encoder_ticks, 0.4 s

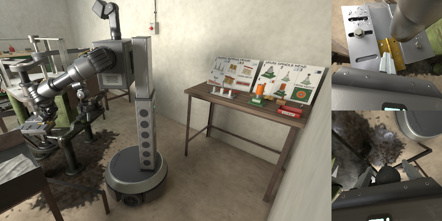R joints 76 9 -126 98 -46 -22 115, 418 -69 646, 8 12 -99, -86 51 -1, 82. L joints 64 11 -105 63 -22 -34 -70, 677 60 666, 62 -18 -76, -26 -96 1, 0. Torso joints 689. Base. Camera -327 1132 1330, 5 -90 -44, -100 -6 0
2912,2148,616,3159,1525,1792,3357,82,2775,2173,851,2769,1800,1662,1256,0,689,0,0,2048

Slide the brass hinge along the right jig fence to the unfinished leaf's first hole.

2913,2148,616,3161,1524,1791,3359,82,2783,2187,860,2815,1777,1632,1271,0,689,0,0,2048
